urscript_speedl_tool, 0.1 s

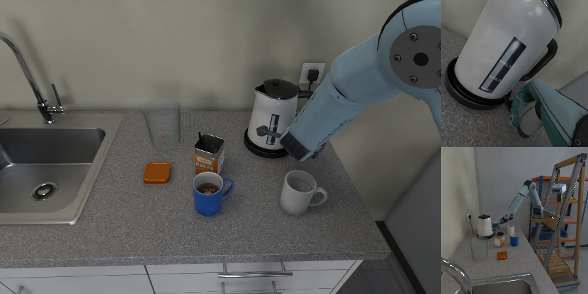R 253 555 625, 11 97 24, 41 -26 88, 0, tips 17 39 106, 19 51 108, 7 43 68, -10 41 61, -21 40 55. Camera 594, 2 65 76, 100 -3 0

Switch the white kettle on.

speedl(in_tool([-0.001, -0.010, 0.030, 0.00, 0.00, 0.00]), a=5)
rq_move(255)
set_thumb([0.000, 0.000, 0.000])
set_index([0.000, 0.000, 0.000])
set_middle([0.000, 0.000, 0.000])
set_ring([0.000, 0.000, 0.000])
set_little([0.000, 0.000, 0.000])
